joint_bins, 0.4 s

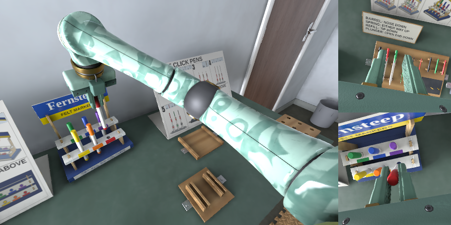R joints 96 13 -55 76 107 -134 92, 654 -84 222, 34 4 -94, 13 -99 0, 13. L joints 105 100 -64 127 128 -107 63, 416 443 242, 42 0 -91, 0 -100 0, 26. Torso joints 205. Base. Head -33 37. Camera 200 -48 482, 67 -44 -60, -55 -84 0

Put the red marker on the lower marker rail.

120 131 129 134 120 134 124 0 128 128 128 128 128 128 128 61 128 128 128 128 128 128
